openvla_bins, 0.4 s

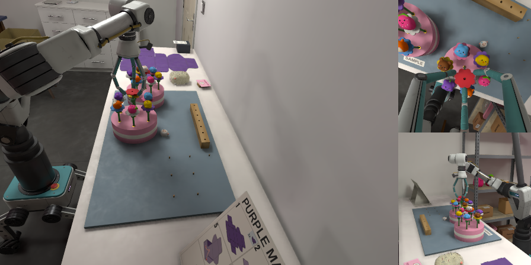R -270 -170 880, -10 78 62, 5 63 -78, 50, tips 0 -31 200, 27 16 199, -27 16 199. Base. Camera 652, 11 -78 -62

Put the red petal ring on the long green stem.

126 141 139 128 128 128 68 128 128 128 128 128 128 128 128 128 128 128 128
